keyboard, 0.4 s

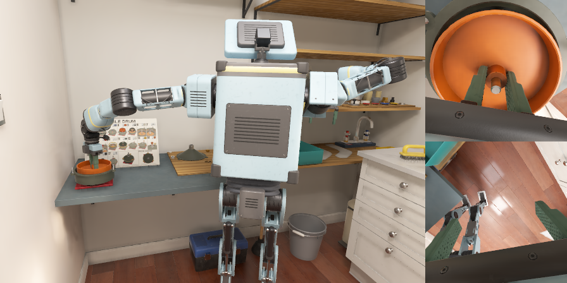R 600 242 1414, 0 100 0, 99 0 -17, 110. L -586 473 1263, 0 100 -1, 75 -1 -67, 27. Base. Camera 1359, 1 25 97, 100 -3 0

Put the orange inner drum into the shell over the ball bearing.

L> f23 x13
